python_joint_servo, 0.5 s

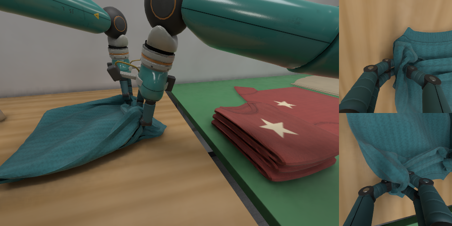R joints 75 25 -56 97 60 -84 63, 459 69 47, 12 29 -95, 96 21 19, 0, tips 0 -4 142, 12 11 146, -12 -3 140. L joints 92 39 -78 59 -96 76 -124, 633 163 38, 10 3 -99, -96 -26 -11, 2, tips 0 20 144, 12 1 144, -12 1 146. Torso joints 454. Base. Head 0 30. Camera 196 0 223, 87 0 -50, 0 -100 0
right.servo_j([1.302, 0.442, -0.973, 1.689, 1.056, -1.474, 1.105])
right.gripper.move(0.000)
right.move_thumb(0.000, -0.004, 0.142)
right.move_index(0.012, 0.011, 0.146)
right.move_middle(-0.012, -0.003, 0.140)
left.servo_j([1.612, 0.675, -1.361, 1.025, -1.676, 1.332, -2.168])
left.gripper.move(0.002)
left.move_thumb(0.000, 0.020, 0.144)
left.move_index(0.012, 0.001, 0.144)
left.move_middle(-0.012, 0.001, 0.146)
torso.move(0.454)
base.move(0.000, 0.000, 0.000)
head.move(0.000, 0.523)

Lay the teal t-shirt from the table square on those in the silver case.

right.servo_j([1.302, 0.445, -0.971, 1.695, 1.072, -1.488, 1.103])
right.gripper.move(0.061)
right.move_thumb(0.000, -0.039, 0.146)
right.move_index(0.012, 0.040, 0.146)
right.move_middle(-0.012, 0.037, 0.146)
left.servo_j([1.612, 0.675, -1.362, 1.025, -1.678, 1.331, -2.168])
left.gripper.move(0.001)
left.move_thumb(0.000, -0.008, 0.130)
left.move_index(0.012, 0.019, 0.133)
left.move_middle(-0.012, 0.022, 0.132)
